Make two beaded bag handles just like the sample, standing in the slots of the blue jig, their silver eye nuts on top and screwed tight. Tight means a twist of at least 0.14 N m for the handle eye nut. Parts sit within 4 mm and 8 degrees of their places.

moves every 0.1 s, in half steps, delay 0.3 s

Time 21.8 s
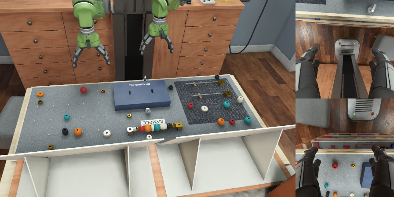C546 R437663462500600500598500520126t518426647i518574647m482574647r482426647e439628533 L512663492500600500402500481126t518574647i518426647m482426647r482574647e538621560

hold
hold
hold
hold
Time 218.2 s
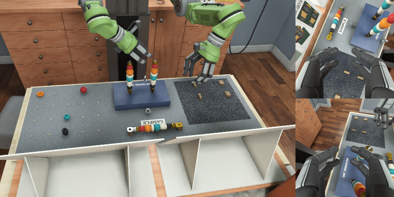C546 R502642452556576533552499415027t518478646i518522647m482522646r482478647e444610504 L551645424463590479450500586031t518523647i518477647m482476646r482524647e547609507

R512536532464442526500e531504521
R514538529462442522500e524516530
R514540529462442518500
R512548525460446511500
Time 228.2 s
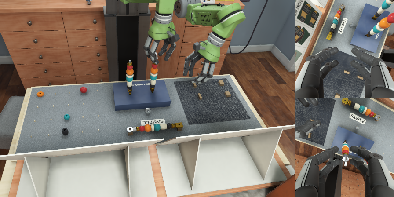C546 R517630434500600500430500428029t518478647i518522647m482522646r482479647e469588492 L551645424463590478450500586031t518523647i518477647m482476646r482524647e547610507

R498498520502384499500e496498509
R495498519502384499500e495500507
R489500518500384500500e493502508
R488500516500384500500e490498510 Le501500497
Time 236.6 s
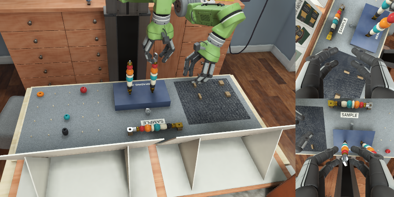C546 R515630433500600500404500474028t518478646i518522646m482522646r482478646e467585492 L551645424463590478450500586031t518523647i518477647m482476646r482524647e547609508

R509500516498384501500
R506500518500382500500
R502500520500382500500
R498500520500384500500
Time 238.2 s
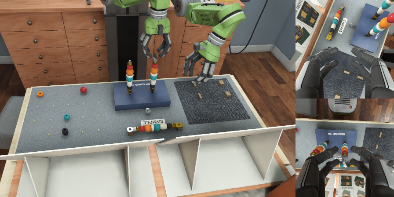C546 R512631441500600500590500544028t518478646i518522646m482522646r482478646e465596496 L551645424463590478450500586031t518523647i518477647m482476646r482524647e547609508

R491498484500384500500
R495498484500384500500
R498498485498384501500
R502500487498384501500
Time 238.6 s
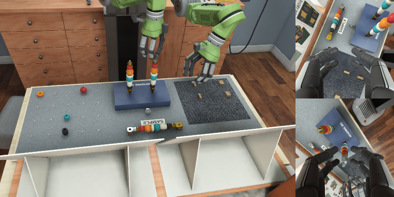C546 R509631438500600500525500597028t518478646i518522646m482522646r482478646e464596495 L551645424463590478450500586031t518523647i518477647m482476646r482524647e547609508

R505498488498382501500
R507498489500384500500
R511498491500382500500
R513498495499382498500
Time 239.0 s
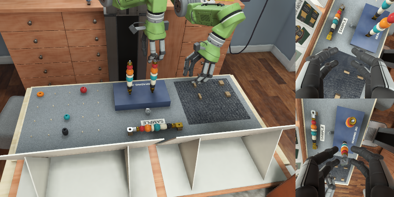C546 R510631435500600500443500582028t518478646i518522646m482522646r482478646e466596492 L551645424463590478450500586031t518523647i518477647m482476646r482524647e547609508

R512498497499392498500
R507498500499432498500
R501498502499474498500
R498498504
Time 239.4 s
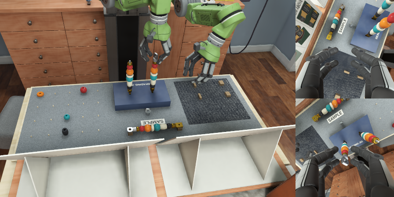C546 R513631433500600500401500511028t518478646i518522646m482522646r482478646e468596489 L551645424463590478450500586031t518523647i518477647m482476646r482524647e547609508

hold
Rt500502500i500498500m500498500r500502500
Rt500504500i500496500m500496500r500504500
R497496502499502503500r500504500
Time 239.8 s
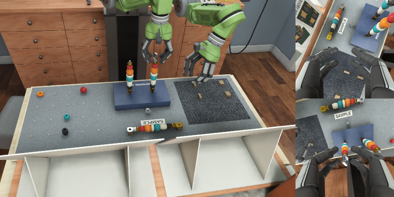C546 R514630433500600500400500500028t518478646i518522646m482522646r482478646e469596489 L551645424463590478450500586031t518523647i518477647m482476646r482524647e547609508

Rt500504500i500496500m500496500r500504500
R498498504500500500500t500504500i500496500m500496500r500504500
Ri500496500m500496500r500504500
R497498502t500504500i500496500m500496500r500504500
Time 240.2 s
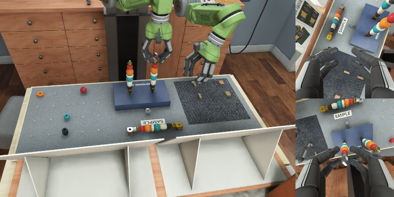C546 R514630433499600500400499501020t518482646i518519646m482518646r482482646e469595489 L551645424463590478450500586031t518523647i518477647m482476646r482524647e547609508

Rt500504500i500496500m500496500r500505500
Ri500496500m500496500
Rt500504500i500496500m500496500r500505500
R497498502500508500500t500504500i500496500m500501500r500499500
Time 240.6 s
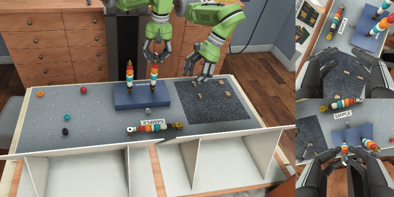C546 R514630433500600500400500500011t518487646i518514646m482514646r482487646e469595489 L551645424463590478450500586031t518523647i518477647m482476646r482524647e547609508

R490498503500548500500i500496501m500501500r500499500
R483500507500592500500t500504500i500496500
R481500511499612498500t500504501i500495500
R482498513497616499500
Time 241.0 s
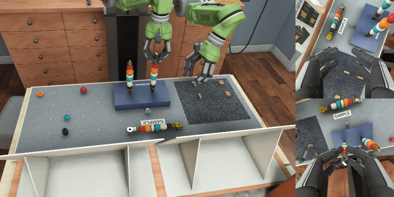C546 R513630433499600500401499515002t518491646i518510647m482514647r482487647e468595490 L551645424463590478450500586031t518523647i518477647m482476646r482524647e547609508

R485498514500616500500t500501499i500495498m500494498r500507498
R488500516500616500500t500501498i500495497m500493498
R492500518500616500500
R498498520500616500500m500495498r500505498e494488513
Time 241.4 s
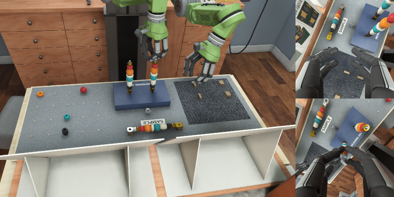C546 R510630435500600499445500584000t518494647i518507647m482514647r482487647e465591494 L551645424463590478450500586031t518523647i518477647m482476646r482524647e547609508

R500498521500618500500e498502508
R502498520500616500500e500506504
R506498518502616499500e502502503
R510498513501618497500e504498502
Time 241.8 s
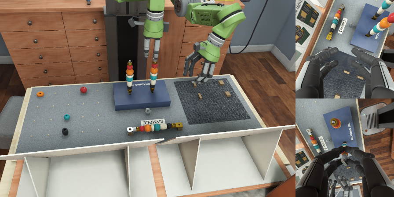C546 R509630439499600499528501596000t518493646i518506646m482512646r482489647e463588497 L551645424463590478450500586031t518523647i518477647m482476646r482524647e547610507

R513498511500618500500e507496500
R514498508500618500500e510496497
R515498505500616500500e510498494
R515498503499616498500e510498494
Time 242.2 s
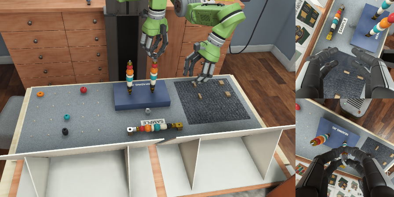C546 R512630441499600500591501541000t518493646i518506646m482512646r482489646e464588498 L551645424463590478450500586031t518523647i518477647m482476646r482524647e547609507

R515498498499618498500e511496491
R513498495499618498500e512494489
R508498491499616498500e513494486
R507498489499616498500e511494487
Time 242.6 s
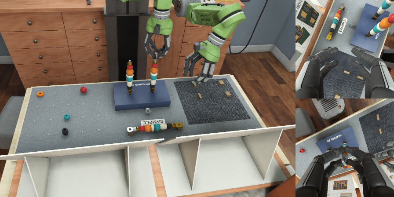C546 R516630441499600500591500458000t518493646i518506646m482512646r482489646e466588497 L551645424463590478450500586031t518523647i518477647m482476646r482524647e547609508

R504498486499618498500e510496485
R501498486499618498500e509498483
R498498485500616500500e505498485
R494498485498616501500e504498486
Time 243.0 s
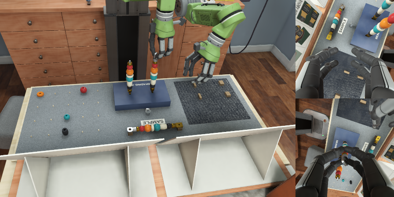C546 R518631438500600500527500404000t518493646i518506646m482512646r482489646e468586495 L551645424463590478450500586031t518523647i518477647m482476646r482524647e547609508

R489498485497618499500e498498489
R487498489497618499500e497500490
R484498493499616498500e496496493
R483498494499608498500e496498493
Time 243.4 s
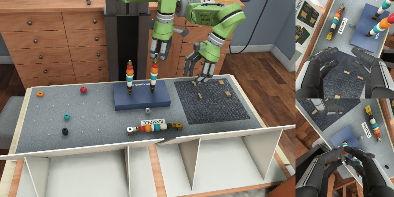C546 R517631435499600500444500417000t518493646i518506646m482512646r482489646e469586492 L551645424463590478450500586031t518523647i518477647m482476646r482524647e547609508

R487498498500568500500e497502495
R494498501500526500500e502502496
hold
hold
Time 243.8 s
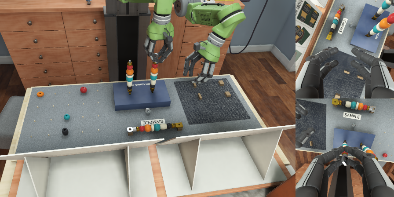C546 R515631433500600500403500474000t518493646i518506646m482512646r482489646e467586492 L551645424463590478450500586031t518523647i518477647m482476646r482524647e547609508

hold
Rt500498499i500501499m500500499r500500499
Rt500491500i500510500m500506500r500494500
Rt500486501i500515501m500510501r500489501
Rt500488501i500514501m500510501r500490501
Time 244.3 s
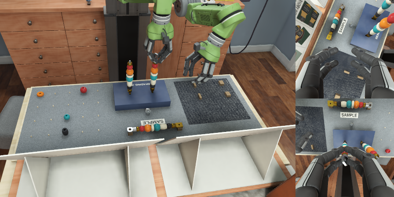C546 R515631433500600500403500476000t518492646i518506646m482512646r482489646e467586492 L551645424463590478450500586031t518523647i518477647m482476646r482524647e547609508

Rm500506501
hold
hold
hold
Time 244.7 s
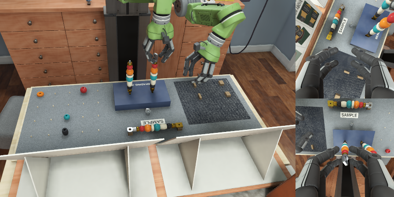C546 R515630433500600500403500476025t518479647i518520646m482521647r482479647e467586492 L551645424463590478450500586031t518523647i518477647m482476646r482524647e547609508

hold
R498498504500492500500
R503498505500452500500
R509500508500410500500
R511498512500388500500
R509498516500382500500
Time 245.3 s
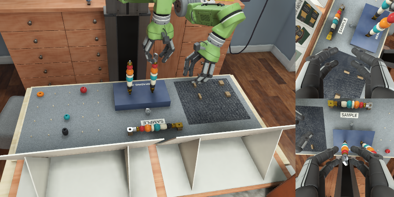C546 R515630433500600500405500470027t518478647i518522646m482522647r482478647e468586492 L551645424463590478450500586031t518523647i518477647m482476646r482524647e547609508

R506498518500382500500e506512503
R502500520500384500500e504506507
R498498520500384500500e498502508
R495500519500384500500e496500509
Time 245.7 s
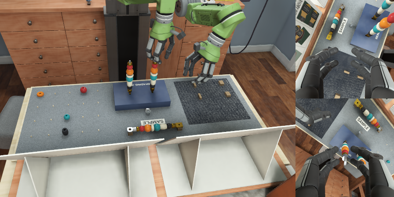C546 R518631435500600500457500410027t518478647i518522646m482522647r482478647e469589492 L551645424463590478450500586031t518523647i518477647m482476646r482524647e547609508

R492498518500384500500e495500507
R489500518501384502500e493500508 Le501500497
R486500515501384502500e491502505
R482498513503384501500e490500506 Le501502497
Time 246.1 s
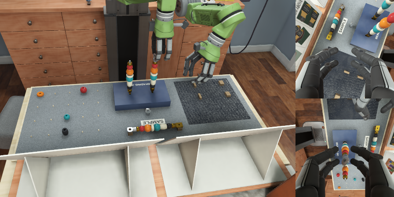C546 R518630439500600499540499408027t518478647i518522646m482522647r482478647e468590495 L551645424463590479450500586031t518523647i518477647m482476646r482524647e547609508

R479498508501382502500e490504503
R479498503500382500500e493506500
R479500500500384500500e492506498
R480500498501384502500e494502497
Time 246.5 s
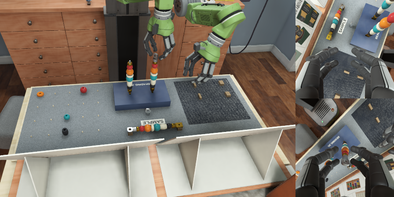C546 R515630442500600500596500470027t518478647i518522646m482522647r482478647e465591498 L551645424463590478450500586031t518523647i518477647m482476646r482524647e547610508

R483498494501382502500e496498493
R485498490501382502500e498498492
R487498486500384500500e500498488
R489500485500384500500e502496487
